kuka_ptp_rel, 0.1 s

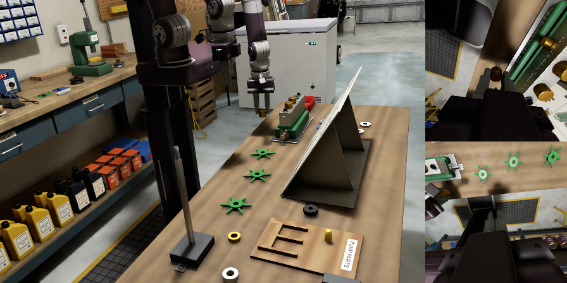R joints 15 -15 39 124 0 32 -20, 278 -250 1078, 0 0 -100, 8 -100 0, 5. L joints -42 30 41 97 0 12 146, 306 -33 904, 0 1 -100, 97 23 0, 28. Torso joints 805. Base. Camera 772 -1285 1385, -44 80 -40, 89 44 -11

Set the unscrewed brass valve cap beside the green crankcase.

R: GRIP(0.0)
L: PTP_REL {A1 -0.06, A2 2.91, A3 0.54, A4 -2.13, A5 0.18, A6 -1.30, A7 -3.27}
L: GRIP(0.0)
